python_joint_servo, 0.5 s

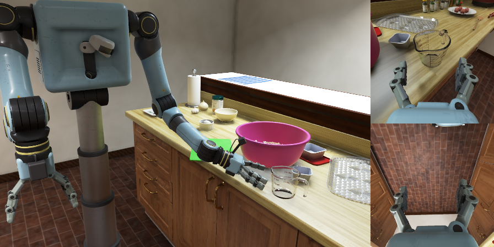R joints 29 0 86 0 -115 0, 515 -241 1099, 0 0 -100, 0 100 0, 104. L joints 0 12 74 -64 -41 -91, 493 492 975, 65 67 -35, 71 -70 -1, 104. Torso joints 703. Camera 1171 -272 1492, -81 50 -30, 53 85 0
right.servo_j([0.515, 0.000, 1.495, 0.000, -2.010, 0.000])
right.gripper.move(0.104)
left.servo_j([-0.008, 0.213, 1.299, -1.109, -0.708, -1.583])
left.gripper.move(0.104)
torso.move(0.703)

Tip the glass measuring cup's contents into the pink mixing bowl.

right.servo_j([0.514, -0.001, 1.496, -0.001, -2.010, 0.000])
left.servo_j([-0.130, 0.168, 1.543, -1.058, -0.793, -1.715])
